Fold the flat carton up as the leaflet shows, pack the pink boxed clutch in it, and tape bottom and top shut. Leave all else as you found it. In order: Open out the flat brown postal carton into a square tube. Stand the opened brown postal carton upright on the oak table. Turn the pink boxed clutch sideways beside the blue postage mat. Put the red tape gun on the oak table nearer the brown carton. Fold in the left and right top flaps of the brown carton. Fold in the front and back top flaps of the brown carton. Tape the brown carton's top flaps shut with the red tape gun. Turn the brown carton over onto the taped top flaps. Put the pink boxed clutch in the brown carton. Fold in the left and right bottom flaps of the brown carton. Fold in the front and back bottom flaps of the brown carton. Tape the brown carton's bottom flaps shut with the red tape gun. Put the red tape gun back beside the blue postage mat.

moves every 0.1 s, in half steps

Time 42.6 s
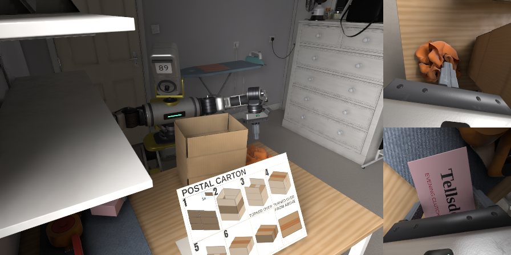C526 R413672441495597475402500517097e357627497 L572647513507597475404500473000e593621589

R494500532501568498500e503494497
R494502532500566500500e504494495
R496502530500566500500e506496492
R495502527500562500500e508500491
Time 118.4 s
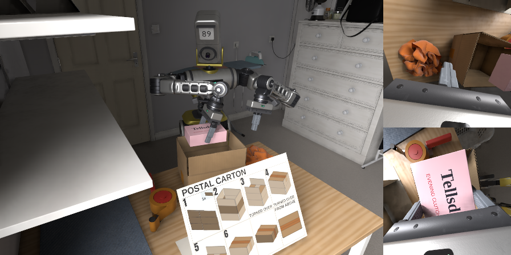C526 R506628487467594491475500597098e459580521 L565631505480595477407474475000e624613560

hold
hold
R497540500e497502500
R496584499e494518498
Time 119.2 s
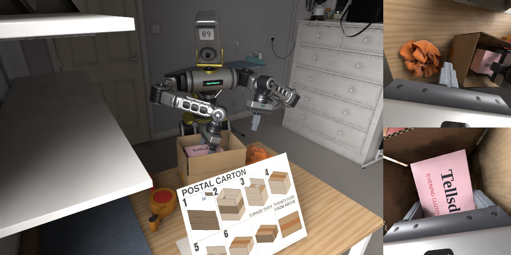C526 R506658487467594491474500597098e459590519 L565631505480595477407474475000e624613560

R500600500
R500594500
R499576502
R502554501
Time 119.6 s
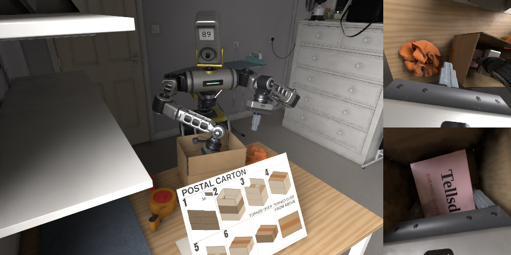C526 R505676486467594491474500597098e461601519 L565631505480595477407474475000e624613560

R502532501
R500522500500500500514
hold
hold
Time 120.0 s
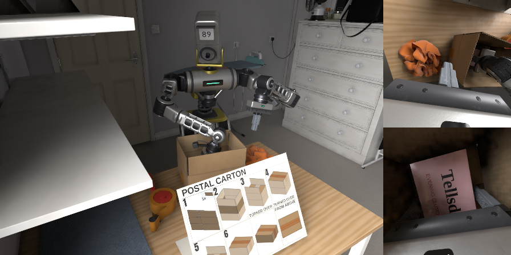C526 R506680486467594491474500597110e462604519 L565631505480595477407474475000e624613560

hold
R500494500
R500458500
R500416500
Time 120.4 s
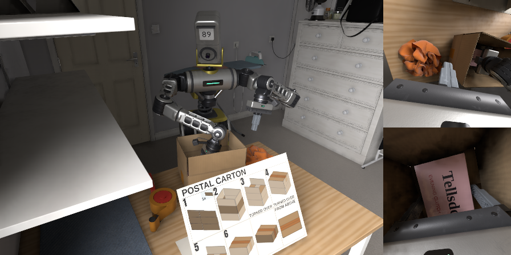C526 R506674486467594491474500597110e461603519 L565631505480595477407474475000e624613560

R500394500
R499390502
R500390500e491442505
R500390500500498500500e495440506 L498500499
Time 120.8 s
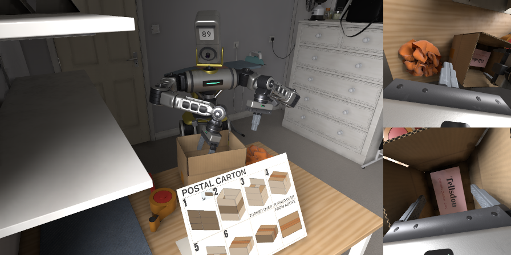C526 R506650486467594491474500597110e458591519 L565631505480595477407474475000e624613560

R501390498500490500500 L493506496499500504500
R500396497501480498500e495440512 L485512496498500506500
R494426495505464497500e486446514 L482514493498500506500
R486458491511450496500e474470512 L481516492498500506500
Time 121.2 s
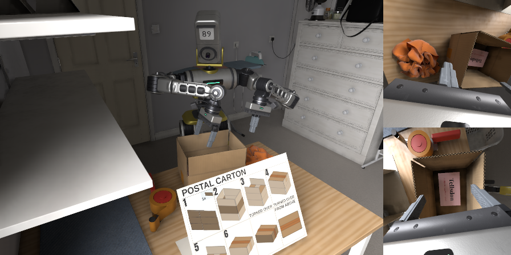C526 R505631486471595487455498589110e455579522 L563633504476594475408470476000e623615560

R483486489514440493500e464496509 L482516490499500507500
R485500487515436492500e462506508 L482516490499500507500
R482504487515434492500 L481514492498500506500
R482504487515432492500 L482514493498500506500
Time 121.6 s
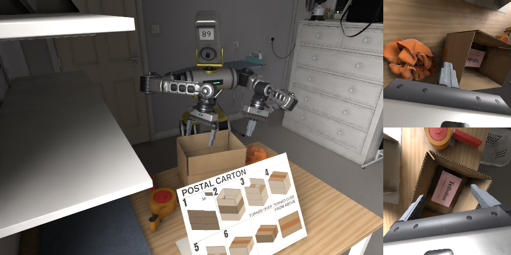C526 R501631483483598486418494558110e447579524 L558637502472593474409466476000e622618560

R481506489515432492500 L482514493498500506500
R481506489516434493500 L484514491498500506500
R481506489516434493500 L481516492499500507500
R482506490515434492500 L482516493499500507500
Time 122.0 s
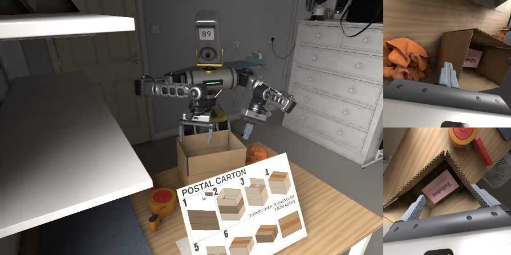C526 R497632481494600492401495511110e441583525 L555640500467591474411461476000e621621560

R481506492515438492500e486508504 L484514491498500506500
R484502494514446493500 L485512493498500506500
R490502497508464496500 L491508495
R494502498504480498500 L496502499
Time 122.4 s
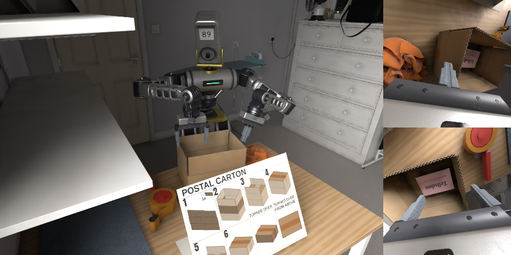C526 R494633480500600500403500477110e439585525 L552642499465589472412458477000e619623560

hold
R498500499500498500500 L500500500
hold
hold
R502530501500498500500 L494500500
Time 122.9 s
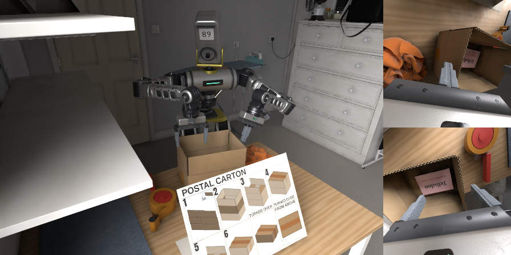C526 R494633479500600500403500474110e439585525 L552642499465589472412458477000e619623559

R503554503 L490500502500498500500
R507544504 L484500500
R517514504 L477500496499500502500
R528502508 L470502493497500510500
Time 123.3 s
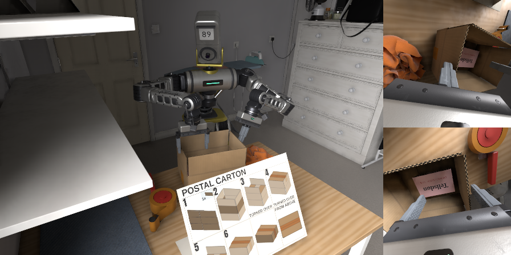C526 R496640480500600500404500474110e439589525 L549642499464589472413458476000e617623558

R535502508 L462508489496500517500
R536506510 L455514488495500525500
R536510510 L451522487494500526500
R535514508e522496492 L452532489492500528500
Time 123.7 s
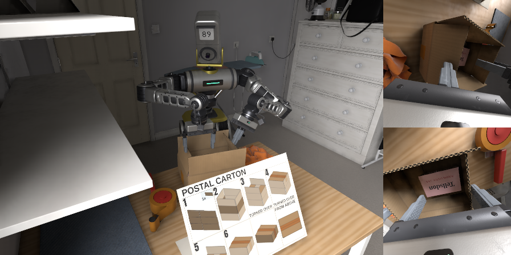C526 R503642482499600500403499474110e443589523 L540644497451581468421443478000e615629559

R535518508e522500492 L457538490492500528500
R532520506 L468538491492500528500
R530524507 L477538493494500526500
R526526506 L484534497497500516500
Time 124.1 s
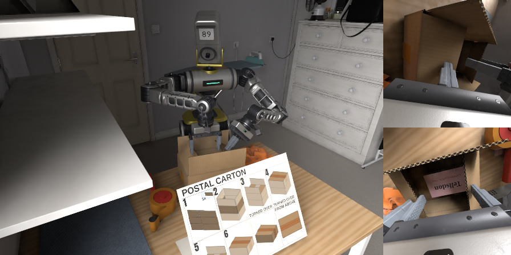C526 R509645484499600500403499474110e448590521 L533651495435567464434427482000e613639565

R525528505 L491532498
R520530504 L496524499
R519534503
R516538503 L508502506
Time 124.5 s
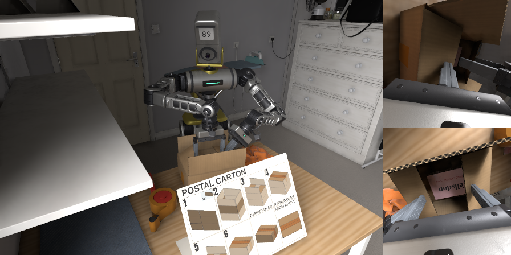C526 R513651485499600500403499474110e451592520 L532655494434565463436425482000e613641566

R513540503 L517490511
R507540501 L521472518
R504538501 L520454522
R503530500 L516460519
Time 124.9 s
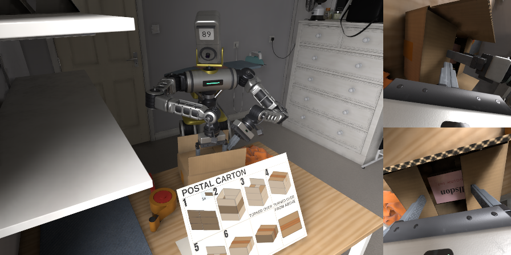C526 R516658485500600500404500474110e452596520 L535649498434566464436426482000e616639568

R500520500 L509476511
hold
L502498501
R500508500
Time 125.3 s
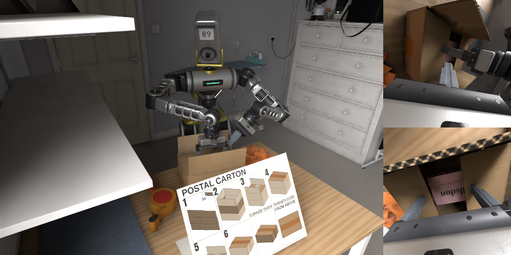C526 R516660486500600500404500474110e453597520 L536646499434566464435426482000e618638568

hold
L500496503
L505466522497498497500
L507434545495496493500
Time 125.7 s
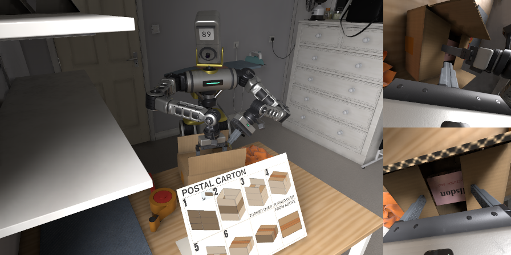C526 R516660485500600500404500474110e453597520 L537643501435566463435426482000e619637568

L490432562495496493500
L463452568500498494500
L438482568501502496500
L423508558503504497500
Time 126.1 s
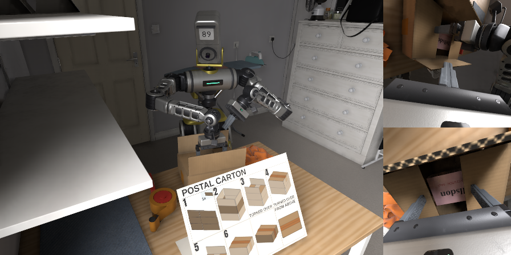C526 R516660486500600500404500474110e453597520 L530632515438568461432429483000e618634565

L422538528
L432558500
L462544486
L491516482502500501500
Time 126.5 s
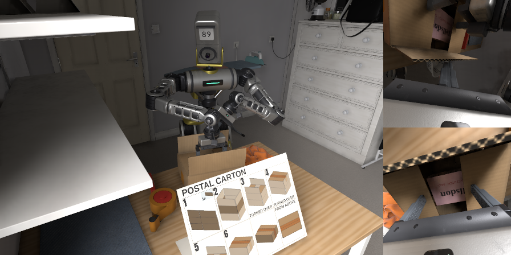C526 R516660486500600500404500474110e453597520 L516641518439569462431429483000e609639562

L505502478
L508502472
L507504470
L510508466
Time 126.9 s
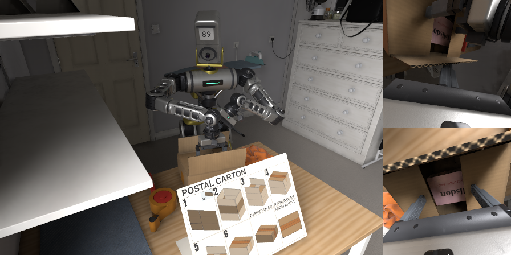C526 R516660485500600500403500474110e453597520 L517642513438569463432429482000e608638561

L510514464
L511520462
L510526464e503496500
R500500497501498498480 L509530468e503500503
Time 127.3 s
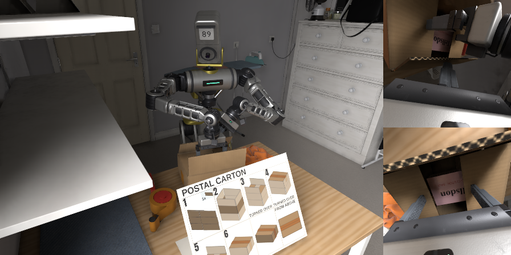C526 R516660485500600499403500474110e453597520 L519645507438569463432429482000e609638561

R497474479499500492500 L508532472
R494440458496504483460e479476506 L507536477
R487416450495504475460e469472508 L504540483
R485406456495502472460e464472512 L503540487
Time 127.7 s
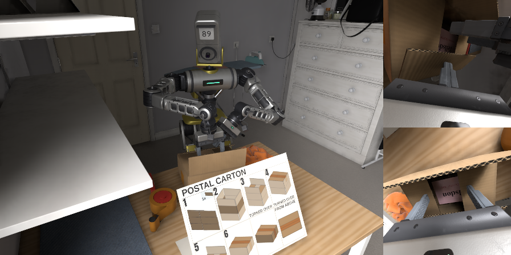C526 R515649479511599497404510475077e449593521 L520650502438568462432429483000e609639562

R489408454492502469460 L502538491
R497416448490504468460 L501532496
R507450433492504469462 L500526500
R513488425492504472500 L499520502501500496500
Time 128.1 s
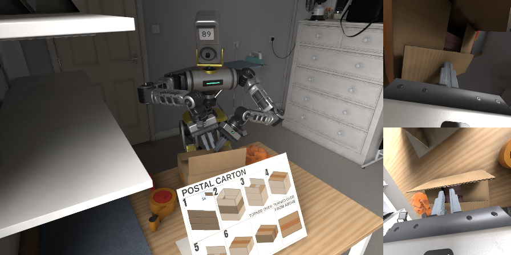C526 R514632467534594491408531476000e445591522 L521655500438568461432429483000e608641563

R513534448496502483500 L499518504493496486500
R507558477 L499512504485490477500
R500544500 L499510504481488473500
R497516513e481504507 L498510506479488472500
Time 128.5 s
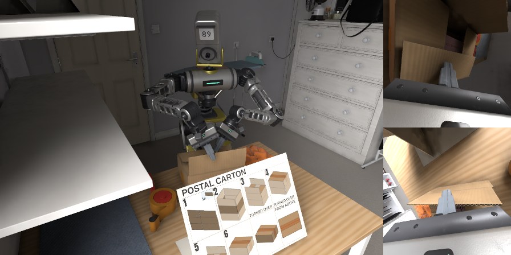C526 R516640460541591490410537476000e447597521 L520656500450571451424437486000e607640562

R494504526e470496511 L498508506479488472500
R492504535e467496511 L498508506481488473500
R491510539 L496508505481488473500
R491514542501500498500 L497508503479488472500
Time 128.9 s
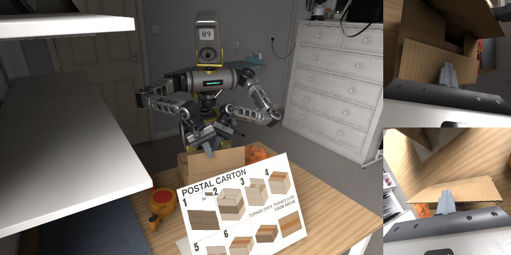C526 R514640467540591488410537476000e440596524 L520656501470570435414451487000e602640559

R490522543 L497508503478488474500
R491530545 L499508502478488474500
R492538540 L499508502481488473500
R493544536 L499508502481486473500
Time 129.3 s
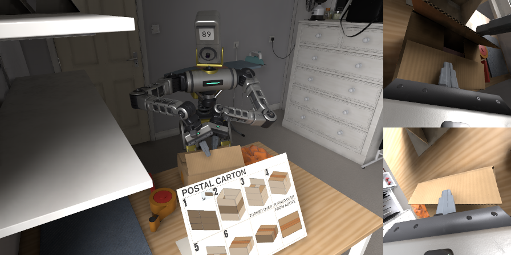C526 R512645475541590488410538476000e433598527 L520656501490561422407467486000e594640556

R495548527 L497508503479488475500e462492486
R496550520 L497508503479488475500
R498548512 L497508503481488473500
R500542506 L497510503481488473500
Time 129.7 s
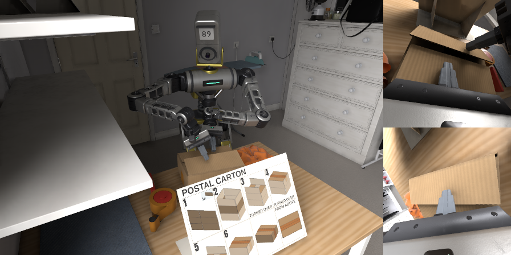C526 R510653480541590489410538476000e430602529 L519655502509547412403483481000e586638553

R502532501 L497508503481490476500
R501522498 L499508502484490479500
R503516497 L499508502489494485500
L500508500496496492500
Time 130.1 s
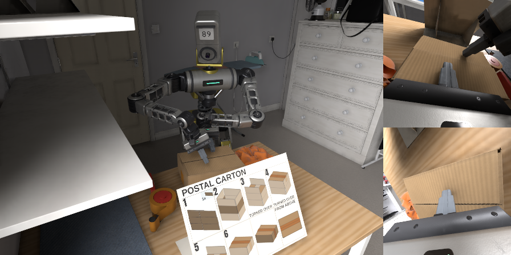C526 R510657480541591489410538477000e430603529 L519656502521533408403495476000e579638552

L500508500501498496500
hold
hold
hold
L508500494
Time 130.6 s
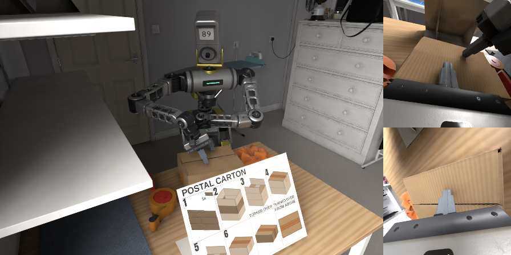C526 R510657480541591489410538477000e430603529 L519656502523532408403496475000e578638552

L516494487
L533496473e531486495
L546504461e545486496
L553506453e551488498
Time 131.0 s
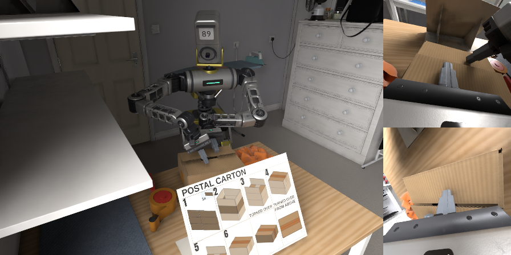C526 R510657480541590489410538476000e430603529 L525654497523532408403497475000e584636551

L550508456e546490502
R500506500 L533510473
R496502499500500503514 L513516490
R471482491502500507508
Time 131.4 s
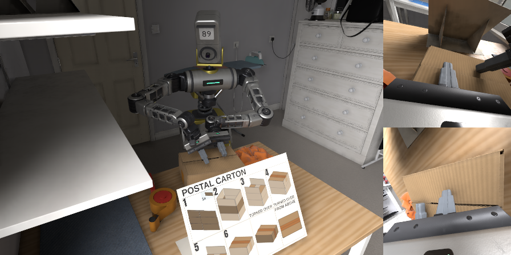C526 R511657480541590489411538476006e430603529 L531656491522532408403496475000e590635552

R440464481504498514511
R419468471504496517500e486472507
R409486468503494521512e488474505
R402500464503496521500
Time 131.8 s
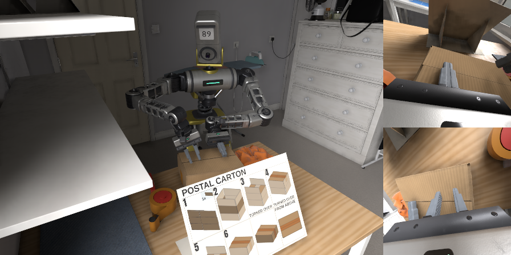C526 R495651475530595492407527475029e427598530 L532656491523532408403496475000e590635552

R402506464503496521509
R403512466506496521500
R403516466506496521509
R405522467505496519500
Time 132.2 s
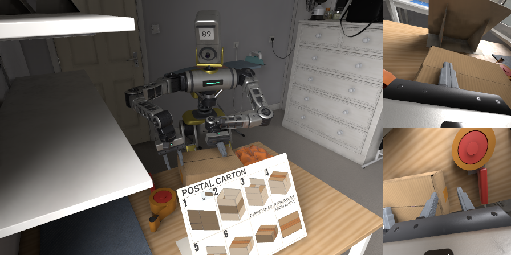C526 R474654467516599496405514473047e427598530 L532656491523532408403496475000e590635552

R406526468505496519507
R412526471503496518500e512500489
R425522474503496515500e514498493
R449514480501498511500
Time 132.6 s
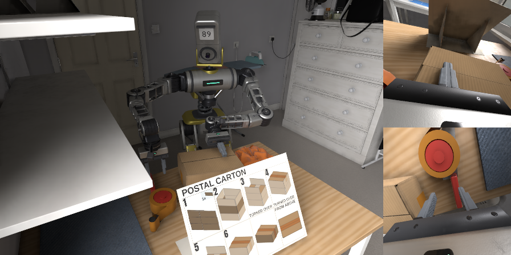C526 R455659461503600499405503470054e429598529 L532656491523532408403497475000e590635552

R472510490502498507500
R488504495
R497502497499500502505
hold
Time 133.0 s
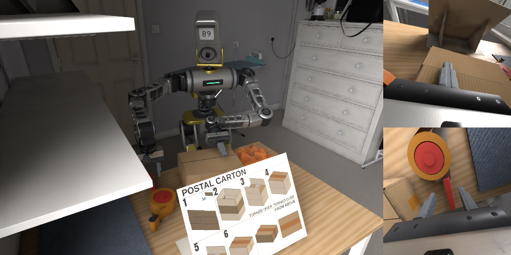C526 R451660459500600500405500469059e431599528 L532656491523532408403496475000e590635552

R500500500500500500497
hold
hold
hold
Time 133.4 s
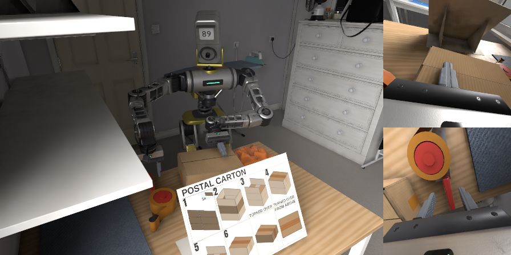C526 R451660459500600500405500469056e430599528 L532656491523532408403496475000e590635552

Le501516508
L500508500e498540524
L500508500502500501500e493558539
Le488562545
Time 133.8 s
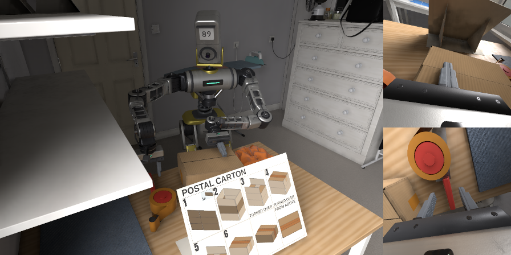C526 R451660459500600500405500469056e430599528 L532656491523532408403496475000e590642556

Le484560547
Le479558550
Le475554552
Le469550552
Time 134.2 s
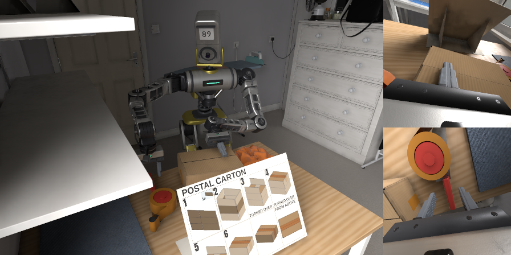C526 R451660459500600500405500469056e430599528 L532656491523532408403496475000e585653566

Le465546554
Le472532542
hold
hold
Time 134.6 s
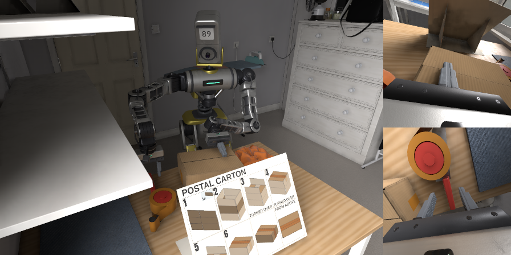C526 R451660459500600500405500469056e430599528 L532656491523532408403496475000e580660574

R501544498
R501584498
R500596500
R500580500
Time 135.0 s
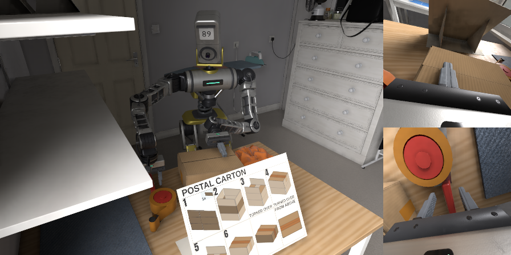C526 R451674459500600500405500469056e432605527 L532656491523532408403496475000e580660574

R500560500
R500542500
R500522500
R501510498
